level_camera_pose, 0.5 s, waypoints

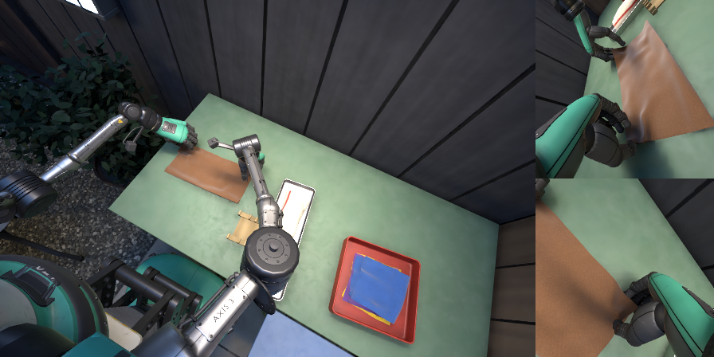R -38 776 387, -8 92 -37, 19 38 91, 21, tips 15 29 124, 21 65 126, 4 65 125, -12 65 121, -28 68 110. L -266 776 500, 7 98 20, -98 4 17, 21, tips 16 -29 124, 21 -65 125, 4 -65 125, -13 -65 122, -27 -67 109. Base. Camera 1560, 5 90 43, 100 -5 0
R491694347492592463519538591021t500500500i500500500m500500500r500500500l500500500 L434694375507598520402504517021t500500500i500500500m500500500r500500500l500500500 B500500500

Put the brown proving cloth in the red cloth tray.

R494691352492592463519538591022i500501499 L430692378507598520402504517021
